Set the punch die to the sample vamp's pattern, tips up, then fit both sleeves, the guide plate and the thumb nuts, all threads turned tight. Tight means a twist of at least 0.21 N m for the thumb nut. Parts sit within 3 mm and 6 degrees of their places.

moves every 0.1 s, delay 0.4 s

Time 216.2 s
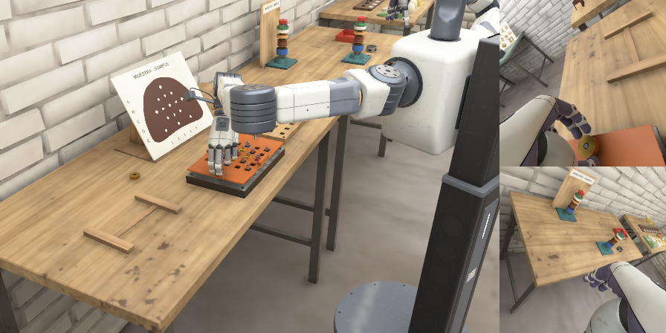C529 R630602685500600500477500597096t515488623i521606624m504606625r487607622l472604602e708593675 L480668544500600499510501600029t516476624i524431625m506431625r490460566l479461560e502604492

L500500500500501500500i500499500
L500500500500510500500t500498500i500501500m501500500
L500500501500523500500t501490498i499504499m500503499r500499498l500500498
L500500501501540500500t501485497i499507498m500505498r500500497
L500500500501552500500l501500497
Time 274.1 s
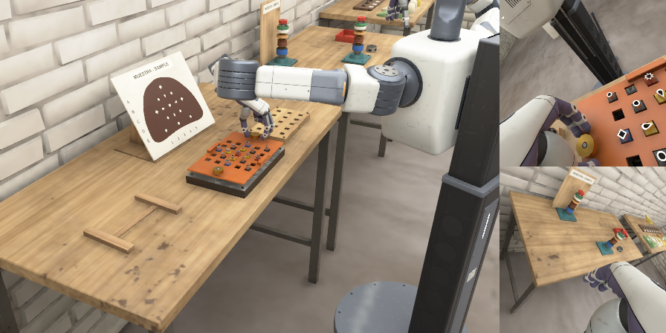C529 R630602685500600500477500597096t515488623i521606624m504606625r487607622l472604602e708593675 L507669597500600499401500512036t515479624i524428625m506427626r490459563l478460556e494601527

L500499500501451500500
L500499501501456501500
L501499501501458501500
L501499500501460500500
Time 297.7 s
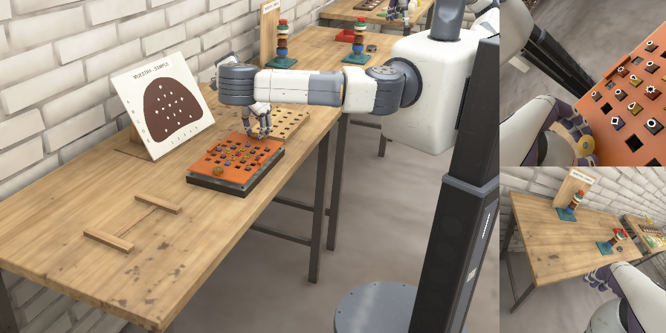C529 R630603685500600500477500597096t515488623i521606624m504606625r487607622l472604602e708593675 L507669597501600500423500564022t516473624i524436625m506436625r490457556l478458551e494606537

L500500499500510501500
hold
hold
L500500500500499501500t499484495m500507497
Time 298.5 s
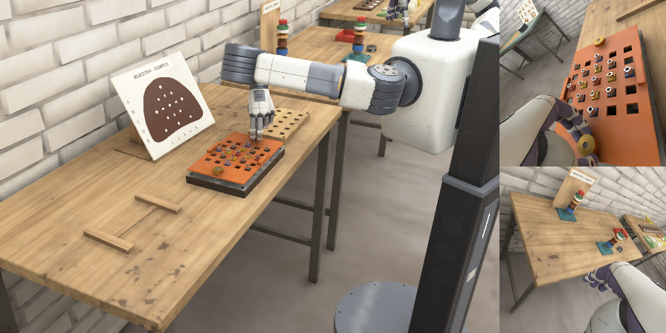C529 R630603685500600500477500597096t515488623i521606624m504606625r487607622l472604602e708593675 L507669597501600500492501600022t516473624i524435625m506436625r490457556l478458551e496598547

L500500500500449501500t500505500i500494500m500493500r500501502l500501501
L499500500500442500500r500502506l501502505e495507473
L499500499500440500500t500501500r500501504l500502504
L499500499500439500500r500503504l501502504e496504460
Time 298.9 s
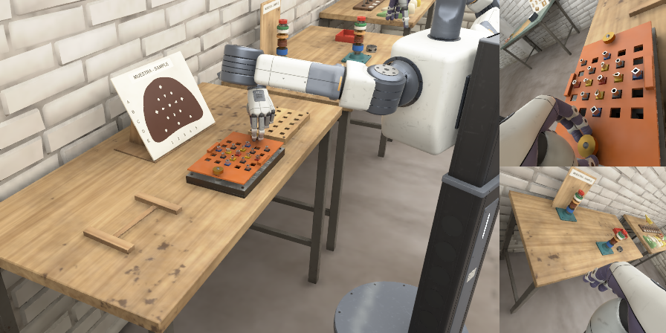C529 R630603685500600500477500597096t515488623i521606624m504606625r487607622l472604602e708593675 L507669597501600500477500597025t515475624i524434625m506435625r490457556l478458551e496598546

L500500500500439500500r500502504l500501505
L500500500501438500500e501501448
L500500500501439500500
L500500500501439501500r500499502
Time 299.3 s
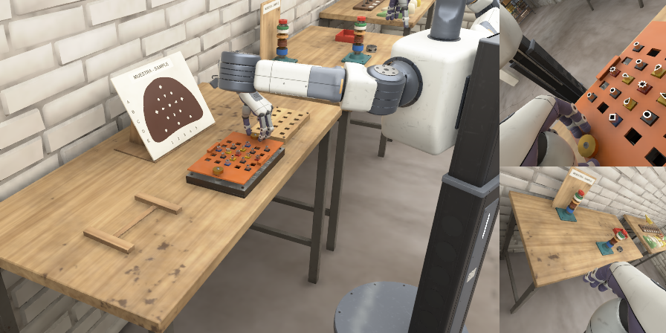C529 R630602685500600500477500597096t515488623i521606624m504606625r487607622l472604602e708593675 L507669597500600500418500558036t515479624i524428625m506428625r490459560l478460554e495600538

L500500500501439501500e511500445
L500500500501443500500
L500499500501447500500
L500500500501452501500
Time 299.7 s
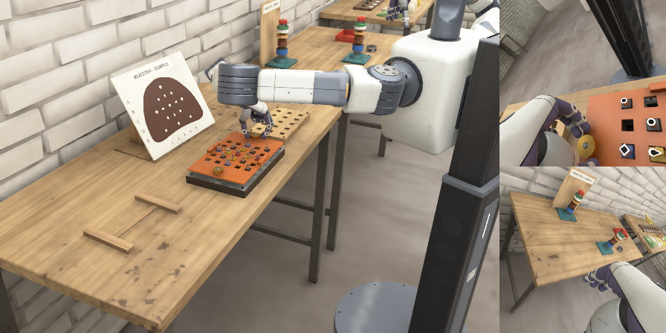C529 R630603685500600500477500597096t515488623i521606624m504606625r487607622l472604602e708593675 L507669597500600499402500480035t515478624i524428625m506428625r490461564l478461559e495601519

L501499500501456501500e510497476
L501500500501459500500
L501499500501460499500e506506486
L501500500500460500500e502514492
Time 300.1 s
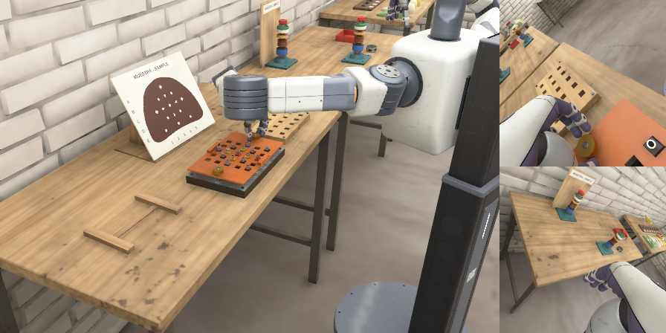C529 R630602684500600500477500597096t515488623i521606624m504606625r487607622l472604602e708593675 L506669597500600499443499418035t515478624i524428625m506428625r490460566l478461559e499602501

L500500501500460500500
L499500501500459500500
L499500501501456500500
L499499501500452501500
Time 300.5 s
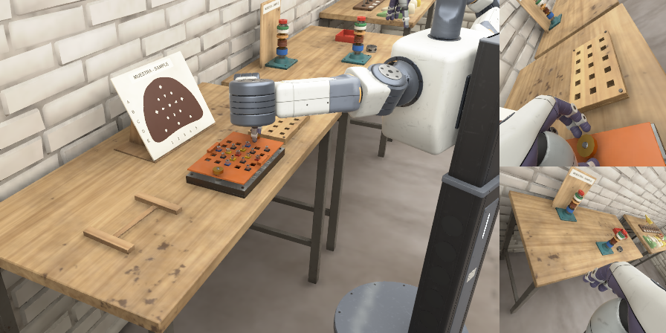C529 R630603685500600500477500597096t515488623i521606624m504606625r487607622l472604602e708593675 L507669597500600500495500400035t515478624i524428625m506428625r490460566l478461559e502602493

L499500501500447500500e485496543
L499500501500442500500
L499500500500439500500e486493567
L500499500499438501500
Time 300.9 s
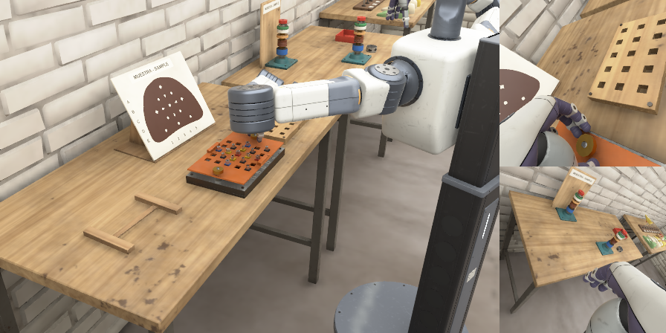C529 R630602684500600500477500597096t515488623i521606624m504606625r487607622l472604602e708593675 L507669597501600499547499412035t515478624i524428625m506428625r490460566l478461559e501605495

L500500500499438500500
L501501500499440500500e499497559
L500501499498446500500e503483550
L500499499498455500500e506474541
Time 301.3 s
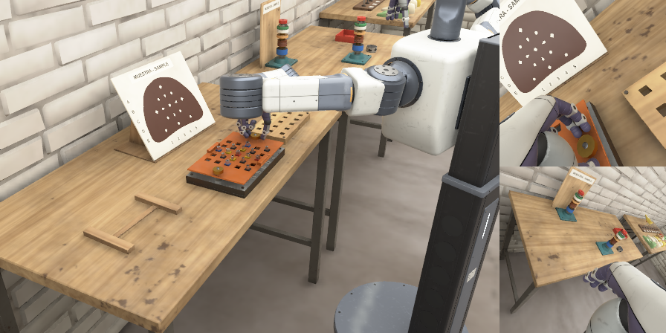C529 R630602685500600500477500597096t515488623i521606624m504606625r487607622l472604602e708593675 L506669597501600501594499466035t515478624i524428625m506428625r490460566l478461559e495604513

L500499500499471500500e505481525
L500499500500486500500
hold
hold
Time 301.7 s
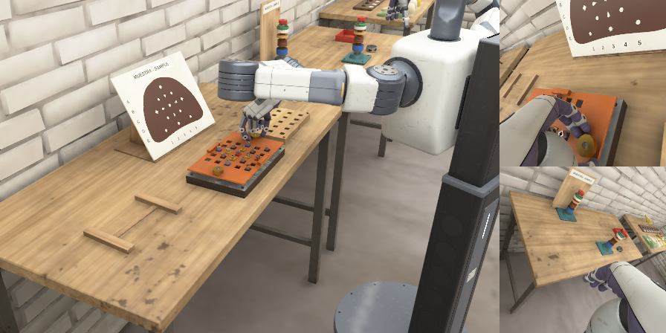C529 R630603685500600500477500597096t515488623i521606624m504606625r487607622l472604602e708593675 L506670597500600501591500542035t515478624i524428625m506428625r490460566l478461559e494602535

hold
L500500500499501500500t500496500i500505500m500504500
L500500500499502500500
L500500500500502500500m500504500
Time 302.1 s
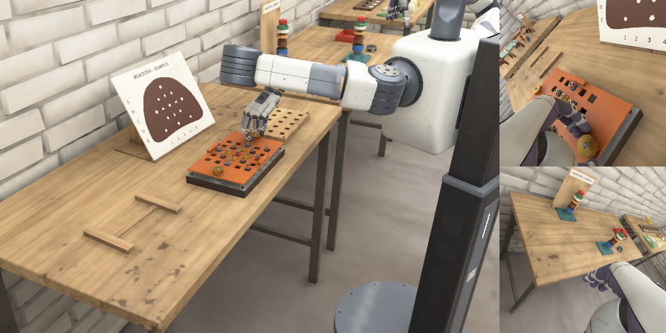C529 R630602685500600500477500597096t515488623i521606624m504606625r487607622l472604602e708593675 L506669597499600500577500564035t515478624i524428625m506428625r490460566l478461559e495597541

Lt500497500i500505500m500504500
Li500505500m500504500
Lt499502500i500505500m500504500
Li499500500m500505500
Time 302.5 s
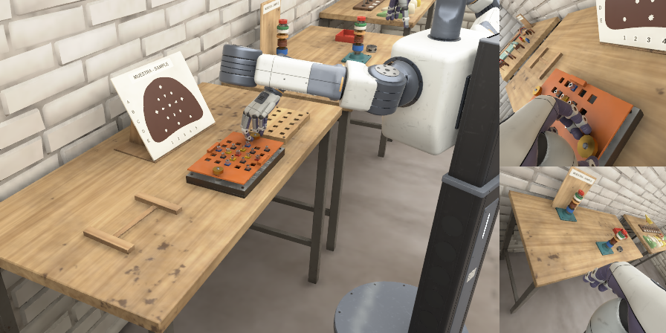C529 R630603685500600500477500597096t515488623i521606624m504606625r487607622l472604602e708593675 L506669597500600500578501563029t515475624i524432625m506431625r490460566l478461559e495597542

L500500500500502500500t500495499i499503499m500501499
L501500500500513500500t501484497i499508498m500506498r500500498l501500498
L501500501500526500500t502480495i499510497m500507496r500500497
L500500500500542500500m500508497l501499497e499493474
L500500500500553500500t501483495i498511496m500510496r500500497
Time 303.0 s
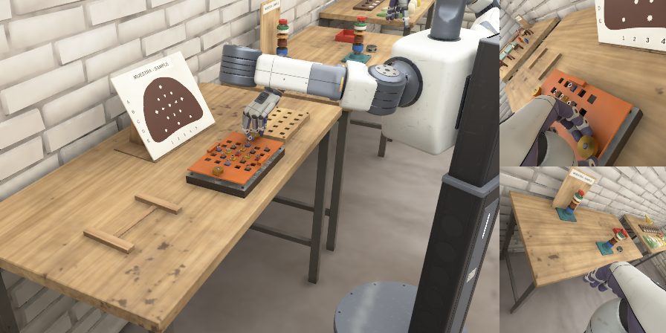C529 R630602685500600500477500597096t515488623i521606624m504606625r487607622l472604602e708593675 L506669596500600500578500563026t515476624i524436626m506435625r490460566l478461559e495597541

L500500500500560500500m500509497r500500497l501499498e500496445
L500500500500562500500l500500498
L500500500500563500500t501480494i499512496m500510496r500500497l500500498e509506431
L501500500500562500500t501477493i498513496m500511496l500500498
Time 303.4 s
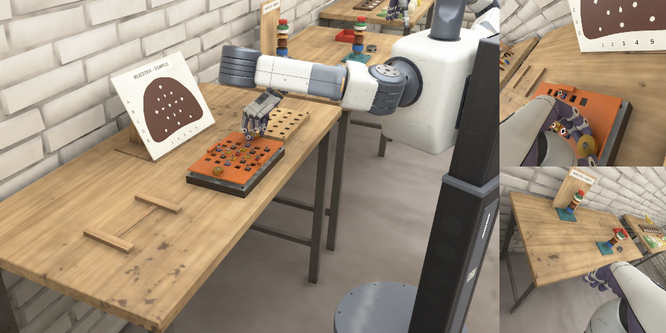C529 R630603685500600500477500597096t515488623i521606624m504606625r487607622l472604602e708593675 L506669597500600500593500537022t515473624i524436625m506436625r490460563l479461557e495596536

L501500500500557500500t502474491i498514495m500512495r500499497l500499498
L501500500501551499500m499512495l500499498
L500500500501546499500l500499498
L500500500501542499500r500499499e508501482
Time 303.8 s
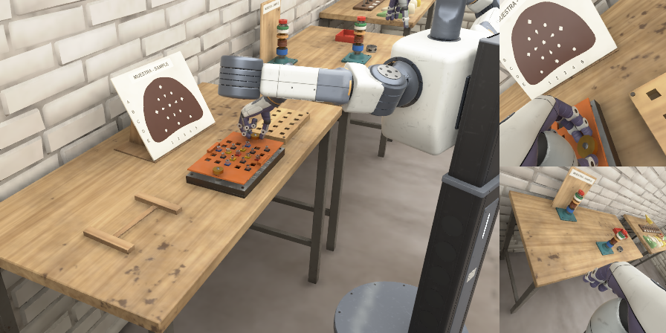C529 R630603685500600500477500597096t515488623i521606624m504606625r487607622l472604602e708593675 L506669597500600499591500458021t515473624i524437625m506436625r490460560l479460555e496596513

L500500500500539500500
L500500500500537500500e501502496
L500500500500538500500r499499499l500499499e498509502
L500500500500539500500e496512505
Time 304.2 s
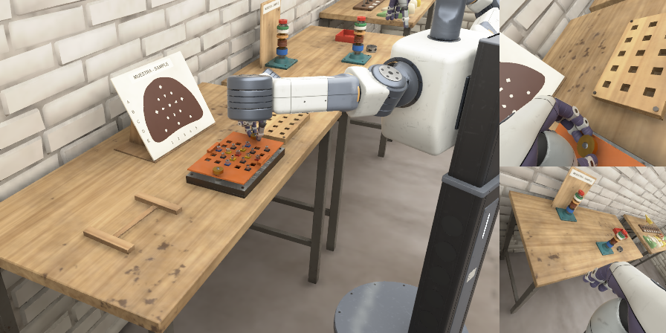C529 R630602685500600500477500597096t515488623i521606624m504606625r487607622l472604602e708593675 L507669597500600499542499409021t515472624i524437625m506436625r490459557l478459552e501600495

L500500500500540500500e493513513
L500500500501544500500e491516520
L500500500501551500500
L500500500500557500500
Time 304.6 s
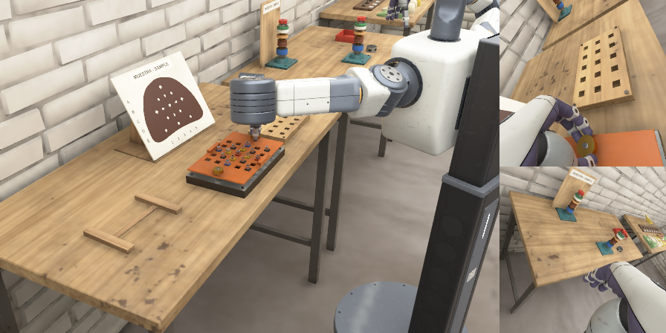C529 R630602685500600500477500597096t515488623i521606624m504606625r487607622l472604602e708593675 L507669597500600499493499400021t515472624i524437625m505436625r490458557l478459551e502601494

L500500500500560500500
L500500500500557500500
L501500500500550500500e493501545
L501500500499536500500
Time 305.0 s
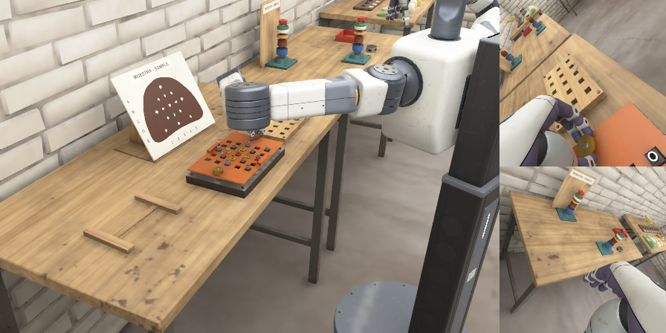C529 R630603684500600500477500597096t515488623i521606624m504606625r487607622l472604602e708593675 L507669597500600500439500420021t516472624i524437625m505436625r490458556l478458551e499606500

L500500500499519500500
hold
Lt499475491r500499500
hold
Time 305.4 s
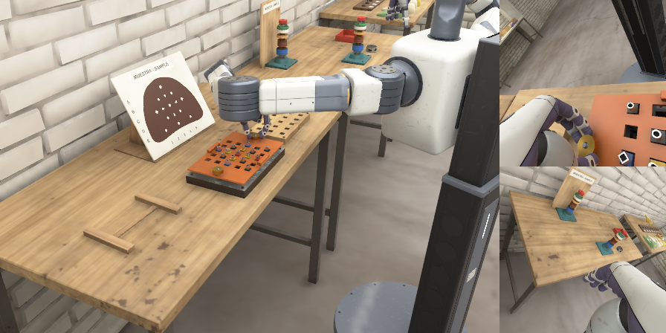C529 R630603685500600500477500597096t515488623i521606624m504606625r487607622l472604602e708593675 L507669597500600501402500482021t516473624i524437625m505437625r490458556l478458551e495607518

L500500500500501501500t500472490i497516495m500512495
L500500500500505501500t501469488i497518494m500514494
L500500500500509500500
L500500500500511500500
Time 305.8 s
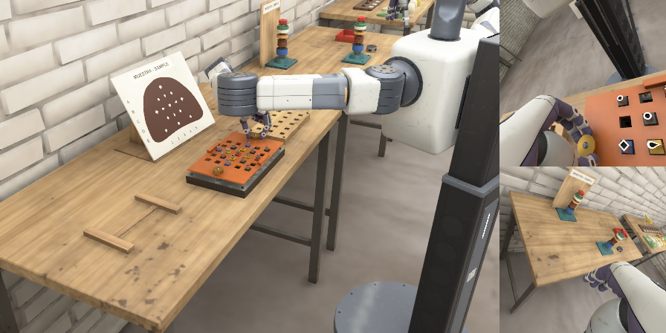C529 R630602685500600500477500597096t515488623i521606624m504606625r487607622l472604602e708593675 L507669597501600500400501498021t517473624i524437625m505437625r490458556l478458551e494607522

L500500500500512500500t501468487
L500500500500512500500
Re499500500 L500500500500512500500e500496511
L500500500500512500500
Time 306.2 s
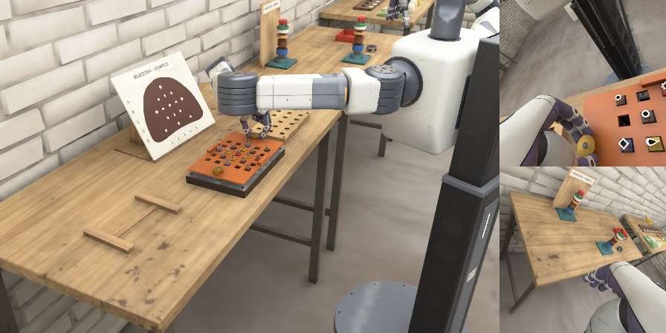C529 R630602685500600500477500597096t515488623i521606624m504606625r487607622l472604602e708593675 L507669597500600500400500504020t516473624i524437625m505437625r490457556l478458551e494607524

L500500500500512500500
L500500500500512500500
L500500500500512500500
L500500500500512500500
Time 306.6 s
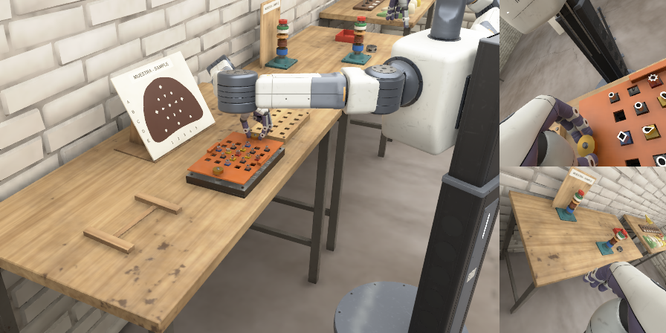C529 R630602685500600500477500597096t515488623i521606624m504606625r487607622l472604602e708593675 L507669597500600500402500519020t516472624i524437625m505437625r490457556l478458551e494607527

L501500500500512500500
L501500500500512500500
L500500500500513500500
L500500500500513501500t499468487
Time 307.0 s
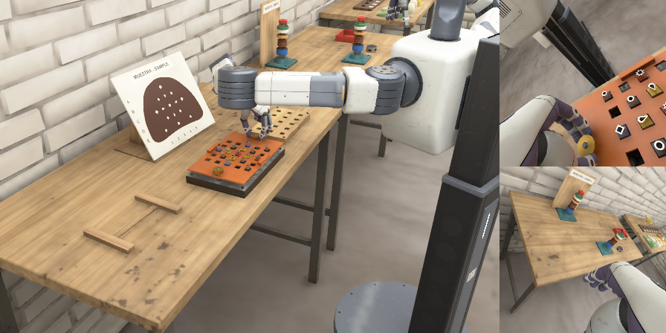C529 R630602685500600500477500597096t515488623i521606624m504606625r487607622l472604602e708593675 L507669597500600500406500534020t516472624i524437626m505437625r490457556l478458551e494607531

L500500500500513501500
L500500500500512500500
L500500500500511500500e501495507
L500500500500508500500
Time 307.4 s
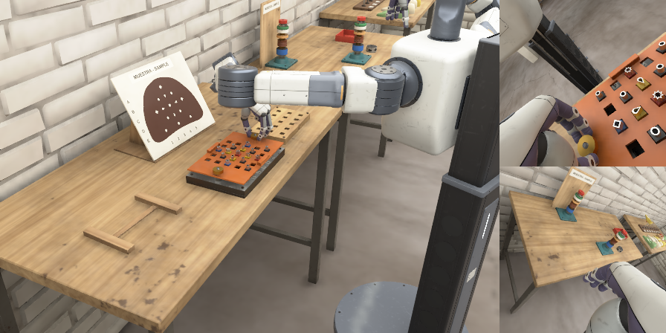C529 R630602685500600500477500597096t515488623i521606624m504606625r487607622l472604602e708593675 L507669597501600500413500549020t516472624i524437626m505437625r490457556l478458551e494607534

hold
hold
hold
L500500500500505500500
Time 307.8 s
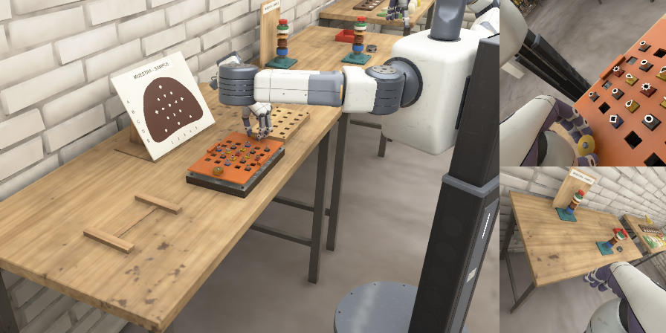C529 R630603685500600500477500597096t515488623i521606624m504606625r487607622l472604602e708593675 L507669597500600500421500562020t516472624i524437626m505437625r490457556l478458551e494606537

L500500500500509500500t497469487i497519493m501513494
L500500500500508500500
hold
L500500500500502500500
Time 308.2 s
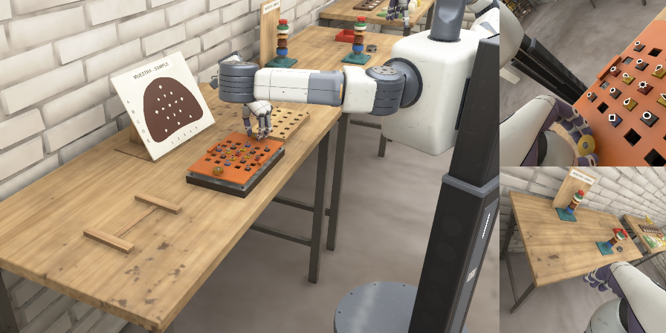C529 R630602685500600500477500597096t515488623i521606624m504606625r487607622l472604602e708593675 L507669597500600500424500565020t517472624i524436626m505437625r490457556l478458551e494606538

hold
hold
L500500500500505500500
L500500499500510500500
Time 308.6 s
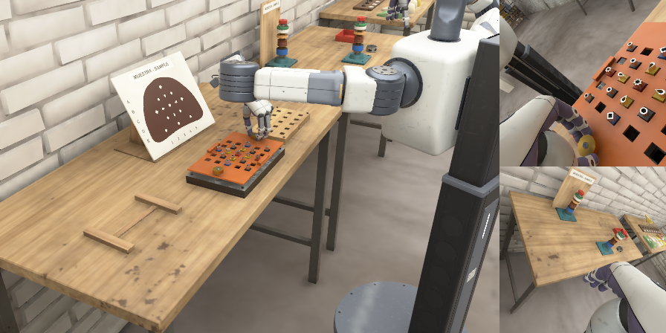C529 R630602685500600500477500597096t515488623i521606624m504606625r487607622l472604602e708593675 L507669597500600500429500570021t516473624i523436626m507437625r490457556l478458551e494606539

hold
hold
hold
L500500500500506501500t496468487i498518493m499512495
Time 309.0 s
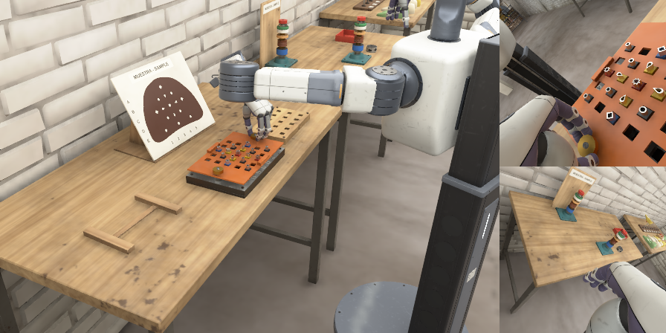C529 R630602685500600500477500597096t515488623i521606624m504606625r487607622l472604602e708593675 L507669597500600500431500573021t517473624i523436626m507437625r490457556l478458551e494606539

L500500500500510501500
L500500500500509500500
hold
L500500500500502500500
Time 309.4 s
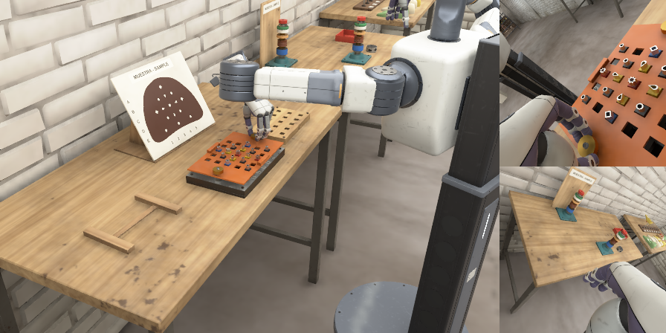C529 R630602685500600500477500597096t515488623i521606624m504606625r487607622l472604602e708593675 L507669597500600500435500576021t516473624i523437626m507437625r490457556l478458551e495606540

hold
hold
L500500500500506500500
L500500500500510500500
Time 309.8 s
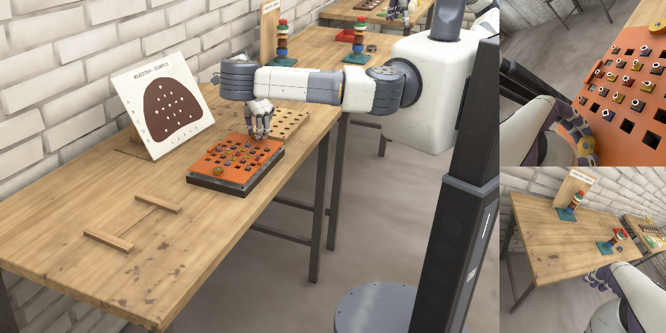C529 R630602685500600500477500597096t515488623i521606624m504606625r487607622l472604602e708593675 L507669597500600500442500581021t516473624i523437626m505437625r490457556l478458551e495606541

L500500500500509500500
Lt495468487
hold
hold
L500499500t496483495i499510497m501506498e500495500
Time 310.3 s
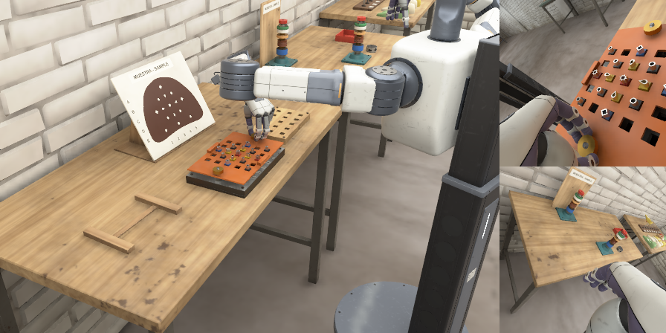C529 R630602685500600500477500597096t515488623i521606624m504606625r487607622l472604602e708593675 L507669597500600500447500585021t517473624i524437626m505437625r490457556l478458551e495606542

Lt501500500i500501500m500501500e501492502
Lt500502500i500498500m500498500
Lt500504500i500496500m500496500
L499499500t498509500i500489500m500489500r500501502l500501501
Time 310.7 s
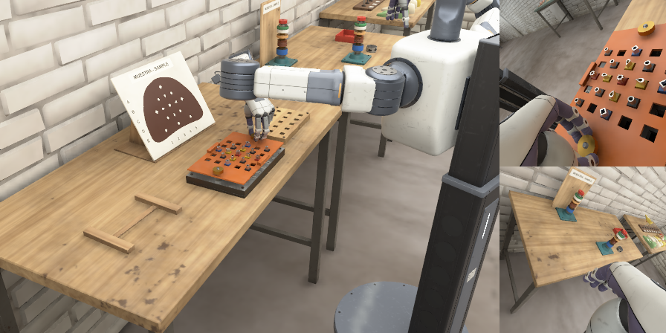C529 R630602685500600500477500597096t515488623i521606624m504606625r487607622l472604602e708593675 L507669597500600500449500586021t517473624i524436626m505437625r490457556l478458551e495606542

Lt498509500i500488500m500488500r500500504l501503503
Lt498505500i500493500m501492500r500501504l501502506
Lr500502507l501501504
Lt499499500l500500502
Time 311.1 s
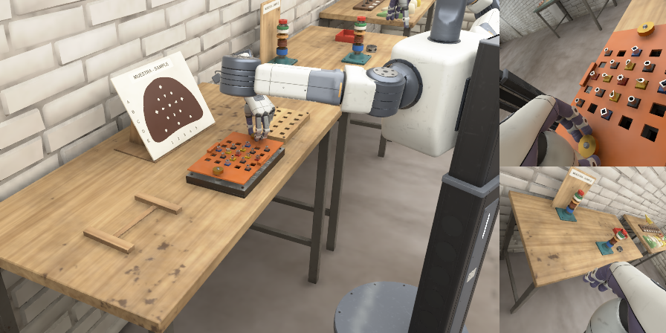C529 R630602685500600500477500597096t515488623i521606624m504606625r487607622l472604602e708594675 L507669597500600500450500587028t517476624i524433626m505434625r490457556l478458551e495604543

L500492500m500501500r500501504l500500502
L500480500r500500502e501486499
L502466499e502475497
L505458498r500500501l500500502e505463499
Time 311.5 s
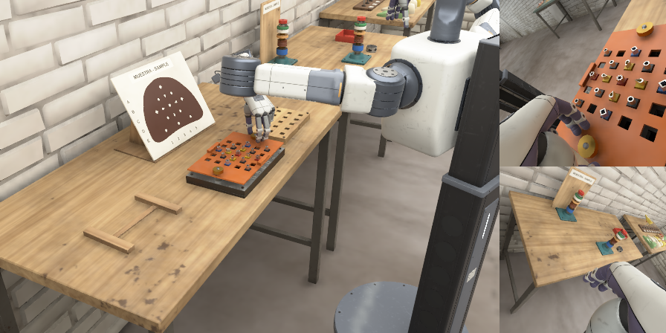C529 R630602685500600500477500597096t515488623i521606624m504606625r487607622l472604602e708594675 L507669597500600500450500587044t515483624i524424626m506424625r490459562l478460556e495604543

L515454495e505465493
L525454492e505470491
L535458488l501500501e504478488
L540463486e504481489
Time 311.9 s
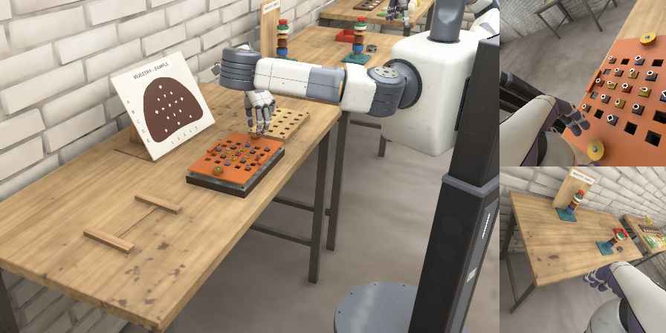C529 R630602685500600500477500597096t515488623i521606624m504606625r487607622l472604602e708594675 L507660596500600500450500587043t515482624i524424626m506425625r490460565l478460557e495599542

L531476489
L516488494
hold
hold
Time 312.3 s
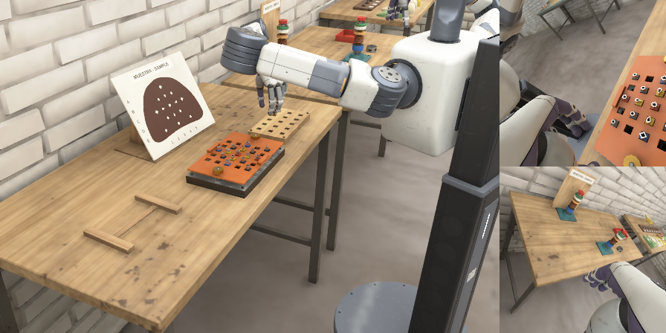C529 R630603685500600500477500597096t515488623i521606624m504606625r487607622l472604602e708594675 L517644593500600500450500587043t515482624i524424626m506425625r490460566l478460559e497587539

hold
hold
hold
hold
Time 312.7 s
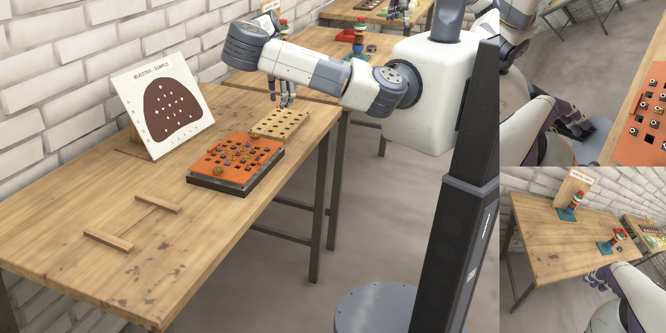C529 R630602685500600500477500597096t515488623i521606624m504606625r487607622l472604602e708594675 L523639591500600500450500587043t515482624i524424626m506425625r490460566l479460559e498584537

hold
hold
hold
hold
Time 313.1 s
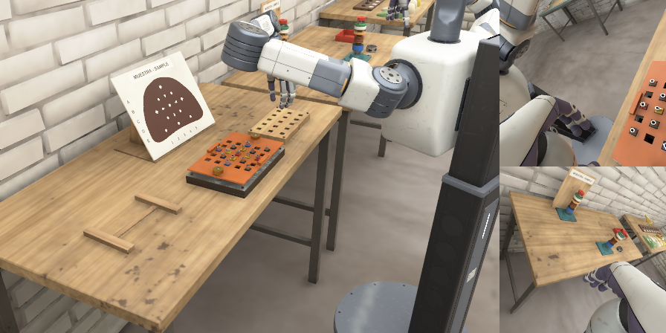C529 R630602685500600500477500597096t515488623i521606624m504606625r487607622l472604602e708594675 L523639591500600500450500587043t515482624i524424626m506425625r490460566l479460559e498584537

hold
hold
hold
hold
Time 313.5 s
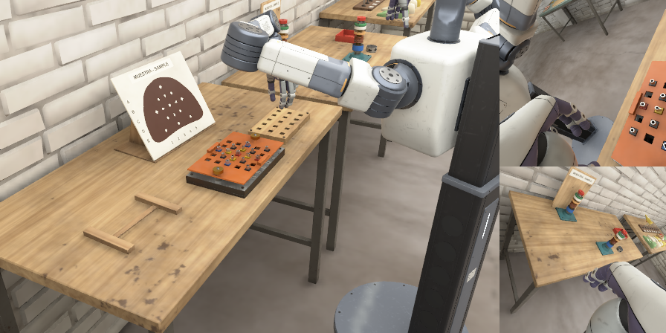C529 R630602685500600500477500597096t515488623i521606624m504606625r487607622l472604602e708594675 L523639591500600500450500587043t515482624i524424626m506425625r490460566l479460559e498584537

hold
hold
hold
hold
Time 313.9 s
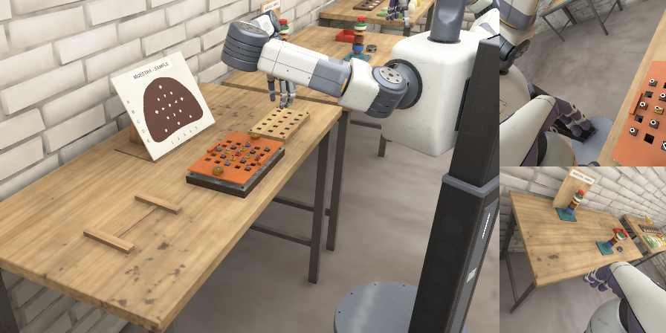C529 R630602685500600500477500597096t515488623i521606624m504606625r487607622l472604602e708594675 L523639591500600500450500587043t515482624i524424626m506425625r490460566l479460559e498584537

done
